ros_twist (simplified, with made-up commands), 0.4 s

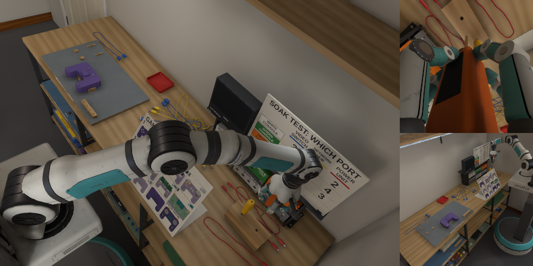R 664 -364 1100, 0 0 -100, 1 100 0, 41, tips 0 -29 146, 26 -10 146, 18 22 146, -16 22 146, -25 -10 146. Base. Camera 71 -417 1983, 51 37 -78, 74 -65 17

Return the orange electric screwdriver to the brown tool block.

twist: {linear: {x: -0.002, y: -0.052, z: -0.162}, angular: {x: 0.01, y: 0.00, z: 0.00}}
gripper: {position: 0.025}
thumb: {thumb_x: 0.000, thumb_y: 0.000, thumb_z: 0.000}
index: {index_x: 0.000, index_y: 0.000, index_z: 0.000}
middle: {middle_x: 0.000, middle_y: 0.000, middle_z: 0.000}
ring: {ring_x: 0.000, ring_y: 0.000, ring_z: 0.000}
little: {little_x: 0.000, little_y: 0.000, little_z: 0.000}
cmd_vel: {linear: {x: 0.000, y: 0.000}, angular: {z: 0.000}}
